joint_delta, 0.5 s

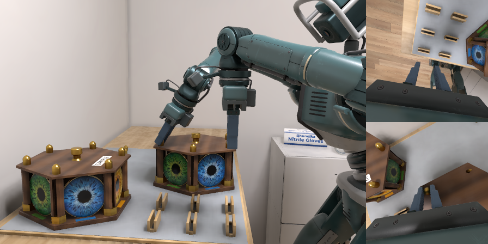R joints 113 -1 -115 76 -93 73 97, 564 25 149, 49 -16 -86, -32 -95 0, 17. L joints 106 66 -86 115 -76 104 -132, 386 288 207, 0 0 -100, -6 -100 0, 36. Torso joints 363. Base. Camera 467 1045 373, 3 -99 -17, -100 -4 1

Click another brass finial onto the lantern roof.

R498500500498500500499515 B500500500
